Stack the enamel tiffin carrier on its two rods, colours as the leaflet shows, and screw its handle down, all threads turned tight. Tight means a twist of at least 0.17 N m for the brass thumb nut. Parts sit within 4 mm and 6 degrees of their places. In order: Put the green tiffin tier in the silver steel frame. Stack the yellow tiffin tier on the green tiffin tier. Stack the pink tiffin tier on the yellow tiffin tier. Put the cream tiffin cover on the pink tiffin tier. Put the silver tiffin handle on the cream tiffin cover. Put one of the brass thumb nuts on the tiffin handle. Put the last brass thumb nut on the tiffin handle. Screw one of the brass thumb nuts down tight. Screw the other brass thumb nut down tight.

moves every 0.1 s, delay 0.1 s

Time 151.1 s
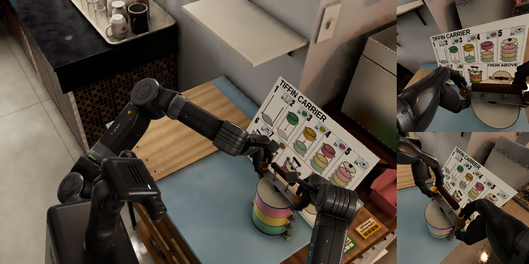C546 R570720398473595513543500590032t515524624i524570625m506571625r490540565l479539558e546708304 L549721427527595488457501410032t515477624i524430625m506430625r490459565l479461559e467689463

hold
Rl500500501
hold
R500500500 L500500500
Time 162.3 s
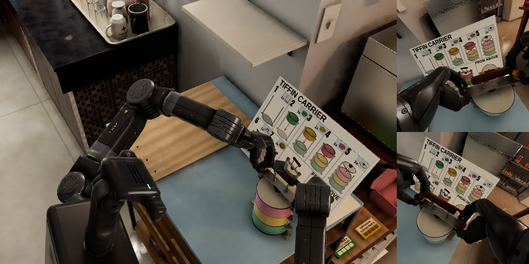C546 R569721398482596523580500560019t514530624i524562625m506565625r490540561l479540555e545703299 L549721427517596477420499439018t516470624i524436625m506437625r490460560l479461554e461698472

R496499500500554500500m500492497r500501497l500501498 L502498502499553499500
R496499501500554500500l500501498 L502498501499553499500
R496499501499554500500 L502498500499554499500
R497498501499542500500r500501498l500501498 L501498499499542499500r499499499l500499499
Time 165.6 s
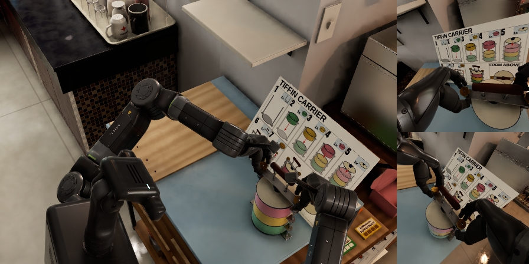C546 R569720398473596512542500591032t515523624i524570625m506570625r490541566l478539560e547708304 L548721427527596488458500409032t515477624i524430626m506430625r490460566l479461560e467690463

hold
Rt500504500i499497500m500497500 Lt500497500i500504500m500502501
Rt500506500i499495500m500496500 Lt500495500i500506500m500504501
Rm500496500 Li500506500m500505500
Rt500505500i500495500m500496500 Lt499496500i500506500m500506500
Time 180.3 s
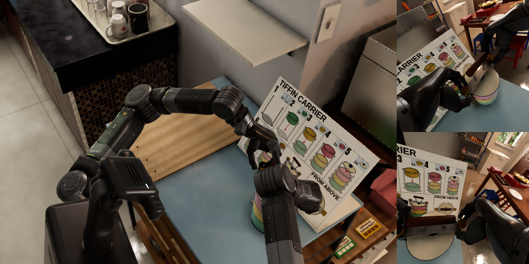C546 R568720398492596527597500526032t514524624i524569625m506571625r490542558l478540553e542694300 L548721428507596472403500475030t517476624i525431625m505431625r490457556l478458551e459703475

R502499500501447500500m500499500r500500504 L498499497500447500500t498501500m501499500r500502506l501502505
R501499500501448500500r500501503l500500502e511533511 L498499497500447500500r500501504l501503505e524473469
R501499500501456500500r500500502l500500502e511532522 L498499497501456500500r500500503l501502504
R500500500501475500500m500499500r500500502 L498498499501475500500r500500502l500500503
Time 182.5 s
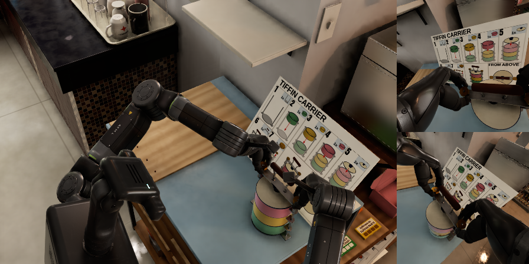C546 R569721398474596513544500590021t515528625i524563625m506566626r490541566l478540559e546708303 L549721427526596488456501410021t515472625i524436626m506435626r490459566l479461560e468691464

Rt500501500i500499500m500498499 Lt501488497i499505498m500505498r500500497l500500497
Rt500506498i500498499m500495498 Lt501484495i499508497m499507497
Rt501513497i499496498m500493498r500500497l500500498 Lr500500497
R499499499500509500500t501515496i499494498m500493498l501500497 L499498500500509500500i499508497m500508497r500500497l501499498
R498499499500528500500m500493497r500500497 L500498501500528500500l501499498
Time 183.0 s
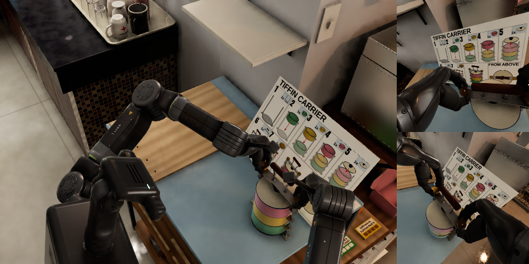C546 R569721398474596514547500588018t515530624i524562625m506565625r490541564l479540557e546708302 L549721427526596487452500412018t515469624i524437625m506435625r490459562l479460557e467692464

R498498499500545500500i499494498m500492497r500500497l501501498 L500498502499545500500r500500497l501499498e476520528
R497498499500552500500t501514496r500500497l500500498 L500498503499552500500i498508498r500500497l500500498
R497499499500554500500t502515495i499493498l500500498 L501498502500554499500
R497499500500554500500m499491497r500500497l500500498 L502498502500554499500r500499497l500500498
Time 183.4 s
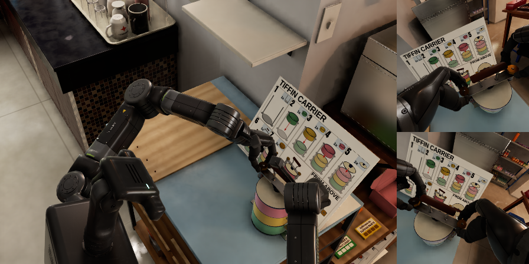C546 R569721398488596527592500540018t515530624i524561625m507565625r490540560l479540555e544699299 L549721428511596474408499460018t515470624i524437625m507436625r490459559l479460554e459701474

R497498500500554500500l500501498 L502498501500554499500
R497499500500554500500t502515496r500501497l500501498 L503498500499553500500
R497499500500554500500e485476550 L503498500499553500500t500485496i499508498r499499499l500499498
R498498500500538500500 L502498499499538499500
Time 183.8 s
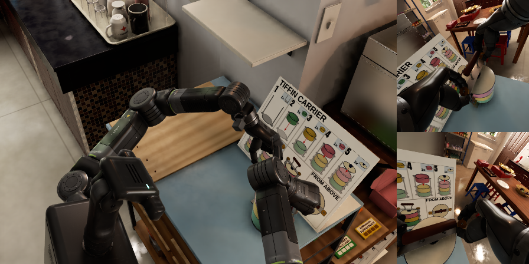C546 R569721398510596528594500467018t515530624i524561625m506564625r490541557l479541552e539689315 L549721428490596473405499532019t517471624i524437625m506436625r490458557l479459552e466710473

R498498500500518500500r499501499l500501499 L500498498499519499500
Lt496484495m500505498r500499499
L498498497500501500500
Rr500501499l500500499
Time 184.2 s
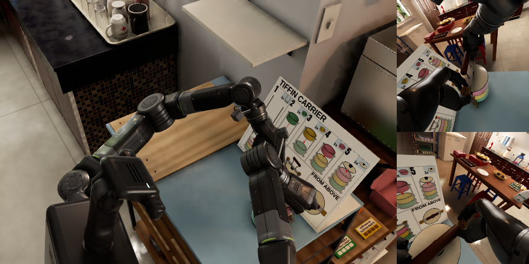C546 R569721398514596526588500453017t514530624i524561625m506565626r490542557l478542551e538687319 L549721428487596474412500547019t518471624i524437626m505437624r490457556l478459551e468711471

hold
hold
R499499499t503513496i499495498m500492497e498497501 Lt496487496i499507498m501505499
Rt501505499i499498499m500497499e497495501 Lt498494498i499503499m501502499
R499499499500501500500t500499500i500501500m500501500 Lt500501500i500499500m500499500
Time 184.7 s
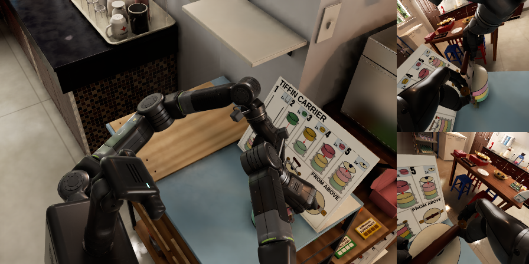C546 R569721398514596526588500453017t515530624i524561625m506565626r490543556l478542551e537687319 L549721428487596474412501547019t517471624i524437626m505437624r490457556l478459551e468711471

R499499499500498500500t500499500i500501500m500501500e498496499 L499498497500498500500
R500499499500480501500t500498500i500501500m500502500e503500480 L498498498500481501500t500502500i500498500m500498500e487494508
R500499498500460501500t500498500i500502500m500502500 L497499499500461501500t500502500i500497500m500497500
R501499497500449500500t500495500i500505500m500504500r500500501l500500501e516525455 L496499499500449500500t500504500i500495500m500495500r500500501
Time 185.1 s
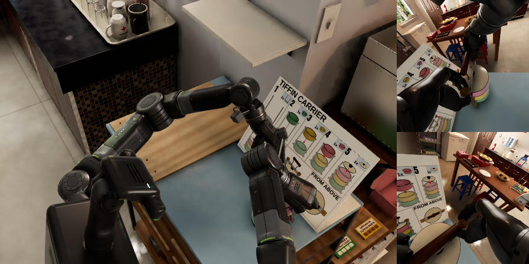C546 R569721398511596527592500461021t515529624i524563625m506567626r490543556l478542551e537685316 L549721428489596473408500539022t517473625i524436626m505435624r490457556l478459551e467710472

R501499498501446500500t500495500i500507500m500504499r500499502l500500503 L496499498500446500500t499504500i500495500m501495501r500503503l501502503
R502499498501446500500r500498506l500499503 L496499499500446500500m501498501r500502506l500502505
R502499499501446500500m500500499r500499504l501498505 L497499499500446500500t499501500i499498500m501499501l500501504
R502499499501447500500m500499500l501499503 L498499498500447500500t499500500r500500503l500500502e516472478
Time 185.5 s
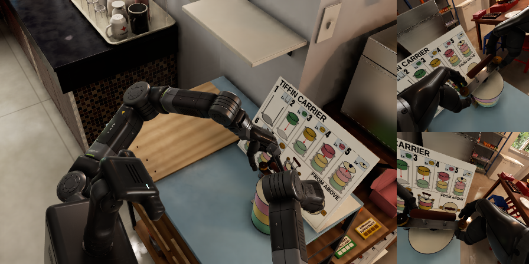C546 R568721398488596526591501541032t515524624i524570625m506571625r490541560l478541553e543698298 L548721428512596473409500460032t516477624i524430626m506430625r490460560l478461554e459700474

R502498500501448500500r500500502l501498504 L498499496500447500500t499500500r500500502l501500502
R501498500501455500500e509529519 L497498497500455500500r500500502
R500499500501474500500r500500502l501499503 L498498498501474500500r500500502l500500502
R499500500501490500500r500500502 Lr500500502l500500502
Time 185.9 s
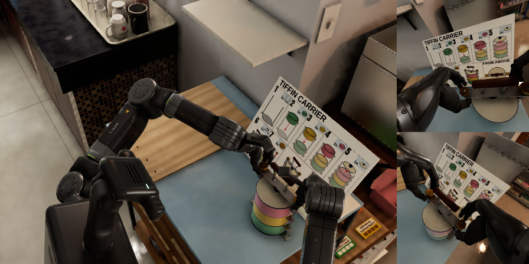C546 R569721397474596514548500588032t515523624i524570625m506570625r490541562l479539558e546708303 L548721427526595486452500412032t515477624i523429626m506430625r490460563l479461557e467691464

Rr500500502 L498499500500498500500r500500502
Rr500500502l500500501 Lr500500502l500500502
hold
Rr500499501
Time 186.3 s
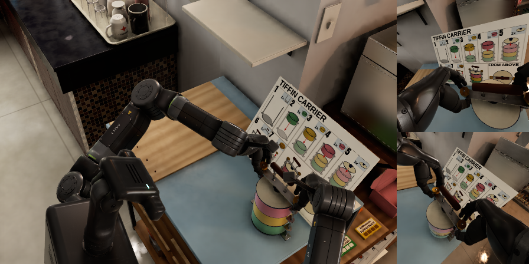C546 R568720397474596513544500590032t515523624i524570625m506570625r490541565l479539559e546708303 L548721427527595487456501410032t515477624i523429626m506430625r490460565l478461559e467691464

hold
L499499500l501500500
L498498501
hold
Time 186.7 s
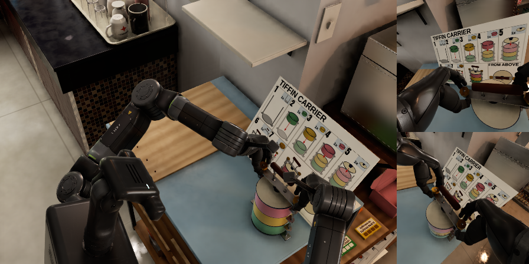C546 R569721397474595513544500590032t515523624i524570625m506570625r490540566l479539560e546708303 L548721428527596487456500410032t515477624i523429626m506430625r490460566l479461559e467691464

hold
hold
Rt500504500i500496500m500496500 Lt500495500i500506500m500505500
Rt500505500m500495500
Ri500495500 Lt500495500i500507500m500505500
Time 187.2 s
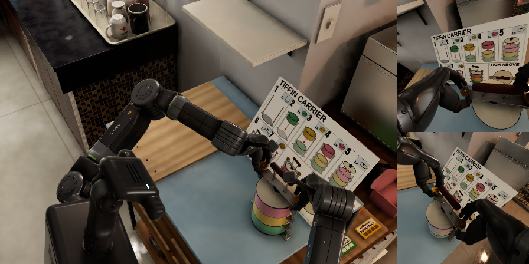C546 R569721397474596513544500590029t515525624i524569625m506568625r490540566l479539560e546708303 L548721428527596487456500410028t515475625i523432626m506432626r490460566l479461559e467691464

Rt500504500i500495500m500495500 Lt500495500i500507500m500506500
Rt500504500i500495500m500495500 Lt499495500i500502500
Rt500501500i500495500m501500500 Lt500498499i500503499m500501499
Rt500499500i500495500m500501500 Lt500492498i499505498m500503498r500500499l500500499
